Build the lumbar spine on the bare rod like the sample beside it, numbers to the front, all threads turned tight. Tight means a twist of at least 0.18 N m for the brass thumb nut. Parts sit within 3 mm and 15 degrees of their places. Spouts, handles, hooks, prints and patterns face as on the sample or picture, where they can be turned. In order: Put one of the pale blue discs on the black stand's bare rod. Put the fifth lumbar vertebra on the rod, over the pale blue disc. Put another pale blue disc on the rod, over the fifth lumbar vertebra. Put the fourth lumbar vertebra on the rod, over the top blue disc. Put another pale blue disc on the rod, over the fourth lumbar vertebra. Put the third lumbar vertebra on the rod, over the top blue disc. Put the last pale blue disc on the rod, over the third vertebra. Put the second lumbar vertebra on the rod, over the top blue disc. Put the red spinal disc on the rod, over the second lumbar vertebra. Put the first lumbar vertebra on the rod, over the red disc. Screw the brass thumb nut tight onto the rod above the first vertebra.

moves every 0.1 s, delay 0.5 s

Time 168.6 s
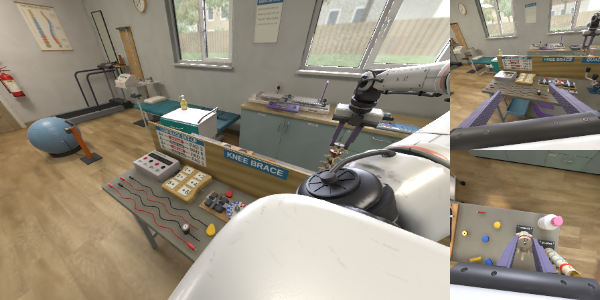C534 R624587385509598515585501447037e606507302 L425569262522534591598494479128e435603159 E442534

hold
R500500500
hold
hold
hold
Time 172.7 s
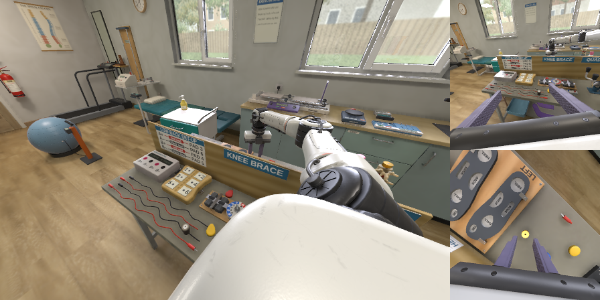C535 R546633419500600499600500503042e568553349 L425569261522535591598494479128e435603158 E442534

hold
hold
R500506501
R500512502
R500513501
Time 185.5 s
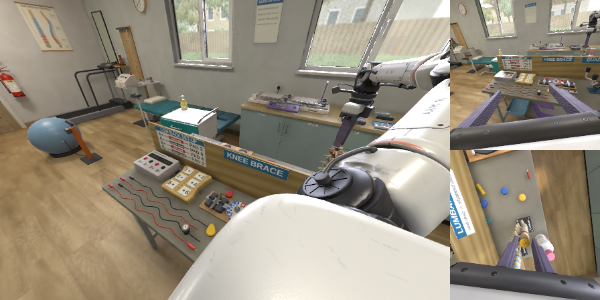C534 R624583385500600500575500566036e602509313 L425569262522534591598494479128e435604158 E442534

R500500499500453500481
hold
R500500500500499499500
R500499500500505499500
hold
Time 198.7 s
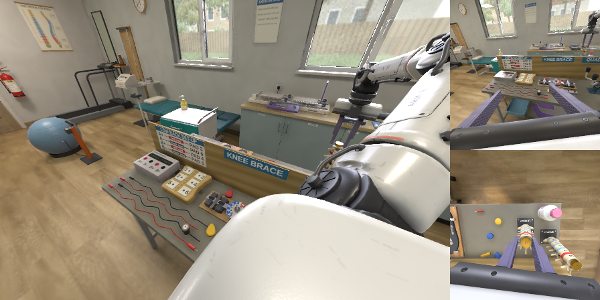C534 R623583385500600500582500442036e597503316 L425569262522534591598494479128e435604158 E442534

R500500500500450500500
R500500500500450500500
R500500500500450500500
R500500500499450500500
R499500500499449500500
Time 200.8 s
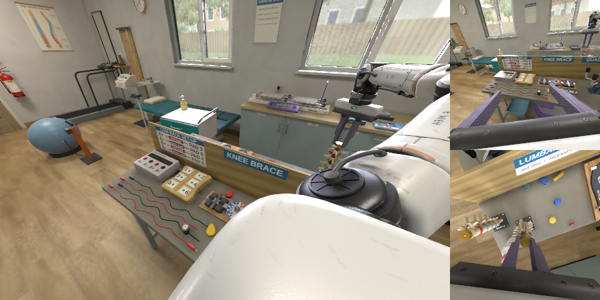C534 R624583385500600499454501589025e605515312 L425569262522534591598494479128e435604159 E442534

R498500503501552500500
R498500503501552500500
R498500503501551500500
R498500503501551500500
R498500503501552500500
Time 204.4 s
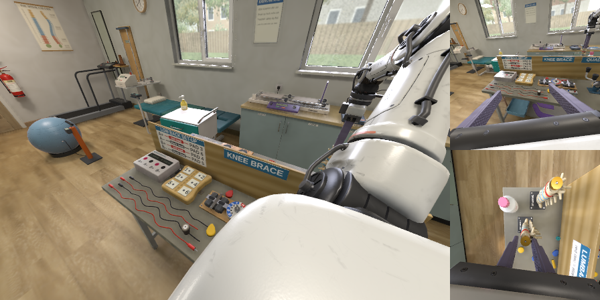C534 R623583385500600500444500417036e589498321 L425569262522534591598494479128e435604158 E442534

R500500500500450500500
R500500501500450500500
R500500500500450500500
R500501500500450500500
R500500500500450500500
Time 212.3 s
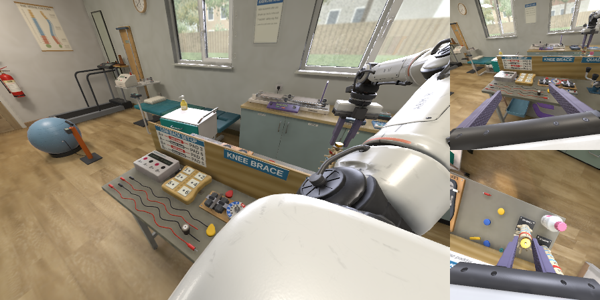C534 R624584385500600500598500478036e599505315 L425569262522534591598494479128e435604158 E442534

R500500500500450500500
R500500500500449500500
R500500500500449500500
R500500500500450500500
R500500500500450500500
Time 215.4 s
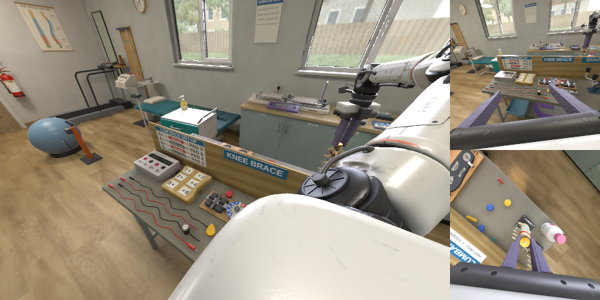C534 R624584385500600500600500495025e600507314 L425569262522534591598494479128e435604159 E442534

R499500503500551500500
R499500503500551500500
R499500503500552500500
R499500503500552500500
R499500503500551500500
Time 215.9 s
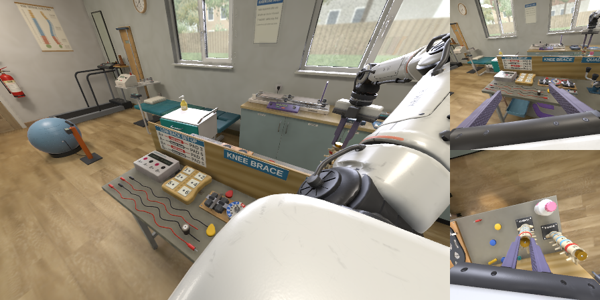C534 R624584385500600500553500415025e596503316 L425569262522534591598494479128e435604159 E442534

R499500503500551500500
R499500502500551500500e490496507
R499500502500551500500
R499500502500548500500
R499500503500530500500
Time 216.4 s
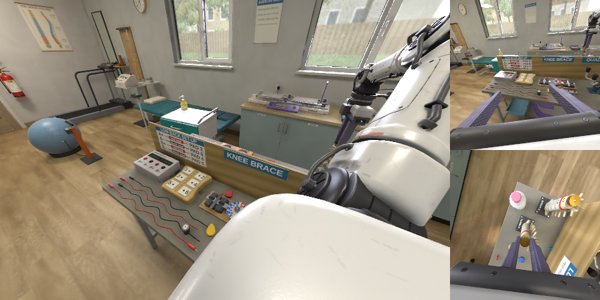C534 R624584385500600500460500409025e591499320 L425569262522534591598494479128e435604159 E442534

R499500503500511500500
hold
hold
R499501502501516500500
R499501502501527500500
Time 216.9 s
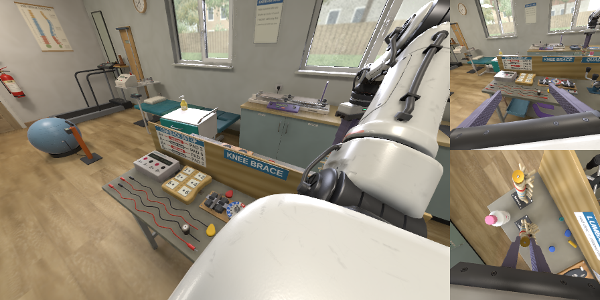C534 R624584385500600500403500474025e585496324 L425569262522534591598494479128e435604158 E442534

R499501501500520500500
hold
hold
R499501500500499500511
R499501500500494500500
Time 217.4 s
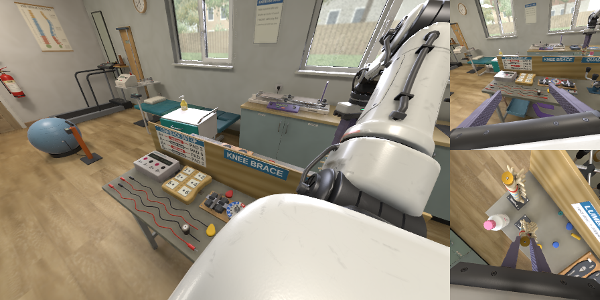C534 R624584385500600500400500490026e584496325 L425569262522534591598494479128e435604158 E442534

R499501500500477500500
R499501500500461501500
R500500500500455500500
R501499500500454500500
R500499500500453500500e513505491
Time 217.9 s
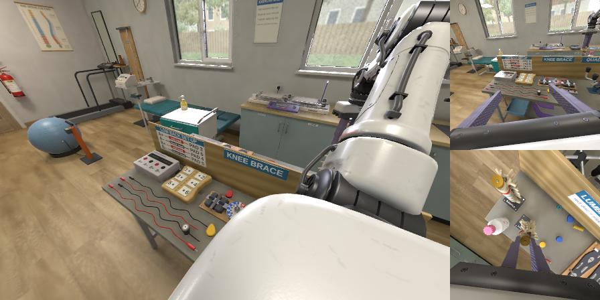C534 R624584385501600500400501500026e583496326 L425569262522534591598494479128e435604158 E442534

R500500500500454500500
R500500500500454500500
R500500500500454500500
R500500500500454500500
R500500500500454500500
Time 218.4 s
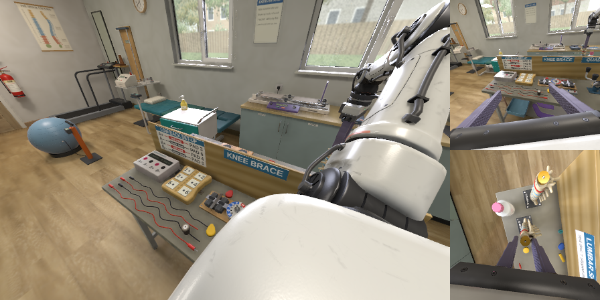C534 R623584385500600500428500431037e587497322 L425569262522534591598494479128e435604158 E442534

R500500500501454500500
R500500500500458500480
R500500500500479500500
R500500501500500500500
R500500500500505500500
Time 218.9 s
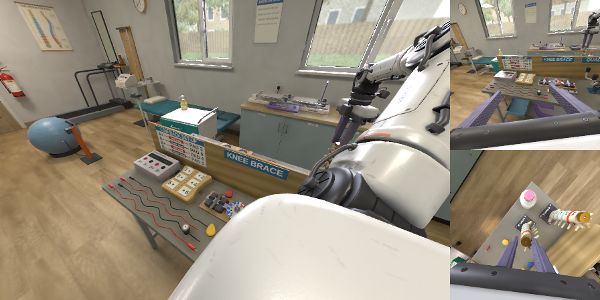C534 R623584385500600500508500400037e593500319 L425569262522534591598494479128e435604158 E442534

hold
R499500502501501500500
hold
hold
hold
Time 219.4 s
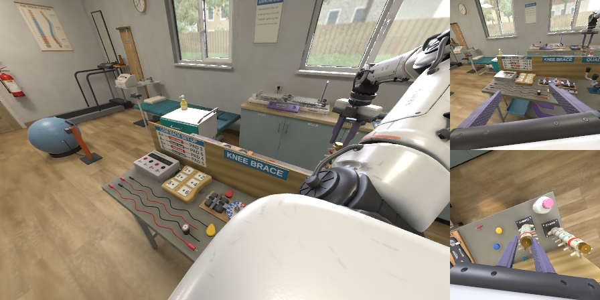C535 R624584385500600499549499413029e596502317 L425569262522534591598494479128e435604158 E442534

R498500502501522500500
R498500502501543500500
R498500502500552501500
R498500503500555501500e492497506
R499501503501556500500
R499501502501556500500
R500501502500556500500
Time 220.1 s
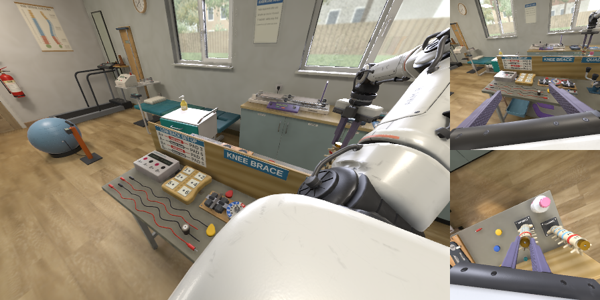C534 R624584385501600500536500407026e594501317 L425569262522534591598494479128e435604159 E442534

R501501501500555500500
R501500501500555500500
R500500500500552500500
R500500500500532500500
hold
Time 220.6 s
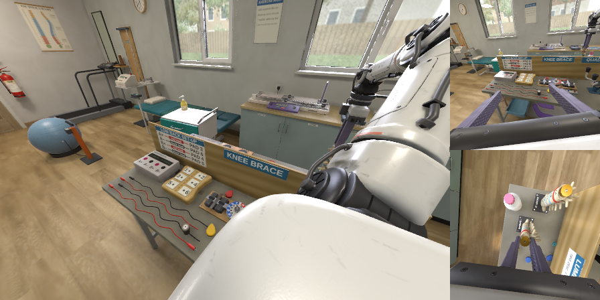C534 R623584385500600500442500419026e590498321 L425569262522534591598494479128e435604159 E442534

R499500499500503500500
hold
hold
R499500499500514500500
R499500499500525500500
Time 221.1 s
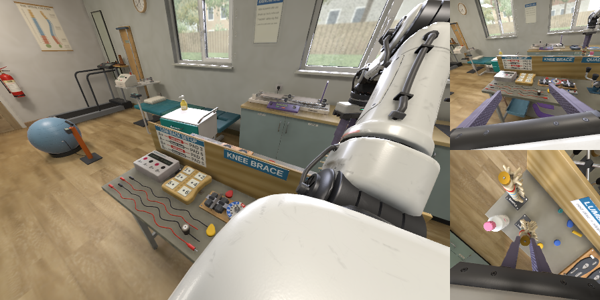C535 R624584385500600500400500493026e584496325 L425569261522535591598494479128e435604158 E442534

R499500500500518500500
R499500500500507500500
hold
hold
R498500500499501501525
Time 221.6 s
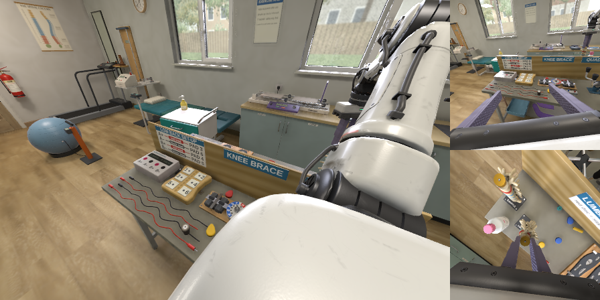C535 R624584385500600500400500502026e583496325 L425569262522535591598494479128e435604158 E442534

hold
R498500500500500500500
hold
hold
hold
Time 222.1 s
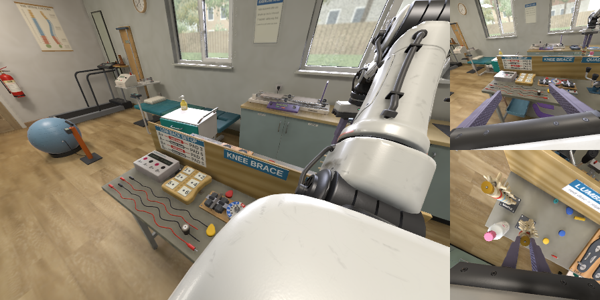C535 R624584385501600500402501518025e581496326 L425569262522535591598494479128e435604158 E442534

R500498500500499501500
R500493500500497500500
R498484500500494500500
R493474499500490500500
R487468499500487500500
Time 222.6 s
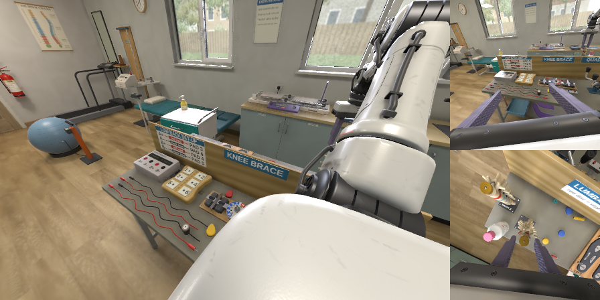C534 R623584385501600500402501519050e581496326 L425569262522534591598494479128e435604158 E442534

R479466499500485500500
R473470499500484500500
R469477498500485500500
R470485499500487501500
R474491499499489501500
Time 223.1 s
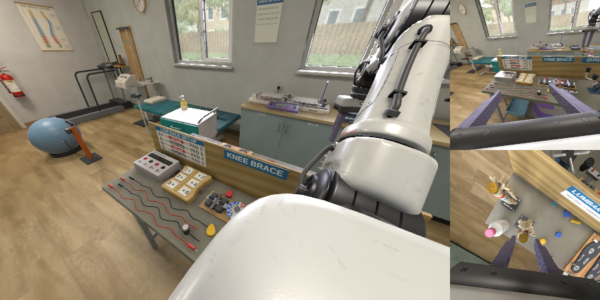C535 R622577385500600500400500509050e580493324 L425569262522535591598494479128e435604158 E442534

R480496499499492500500
R487499499500496500500e498496495
R493500500500498501500
R498500500500499501500
hold
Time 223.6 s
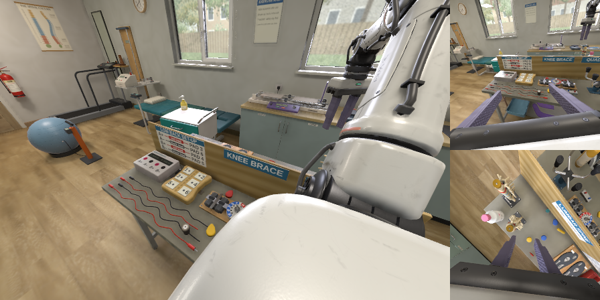C534 R607562385500600501402501481050e573483318 L425569262522535591598494479128e435604158 E442534

hold
hold
hold
hold
R501501500
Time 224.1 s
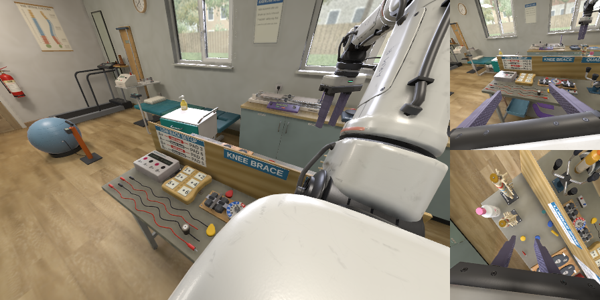C534 R601561384500600500404500473050e571481317 L425569262522534591598494479128e435604158 E442534

hold
hold
hold
hold
hold
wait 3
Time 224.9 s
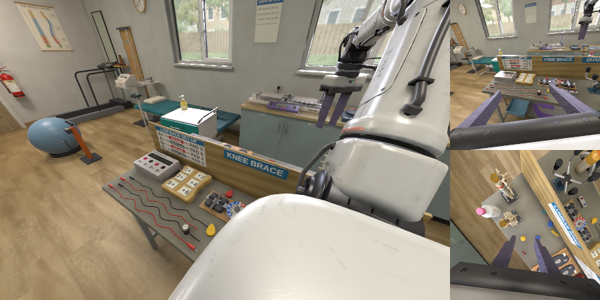C534 R601561384500600500404500473050e572481316 L425569262522535591598494479128e435604158 E442534

hold
hold
hold
hold
hold
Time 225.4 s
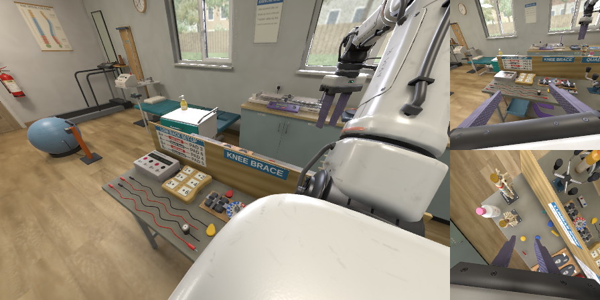C534 R601561384500600500404500473050e572481316 L425569262522534591598494479128e435604158 E442534

done
